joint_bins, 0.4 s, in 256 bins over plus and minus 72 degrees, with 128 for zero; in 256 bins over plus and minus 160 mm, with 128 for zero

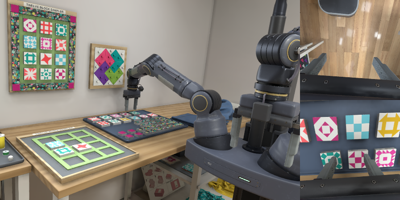R joints 82 48 -42 46 37 76 -25, -20 -791 59, 0 1 -100, 100 4 0, 64. L joints -16 15 1 100 -20 72 25, 414 163 229, 0 0 -100, 0 100 0, 110. Torso joints 503. Base. Camera 955 332 421, -70 -69 -19, -71 70 9

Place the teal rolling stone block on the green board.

145 141 132 103 132 137 128 148 128 128 128 128 128 128 128 255 128 128 128 128
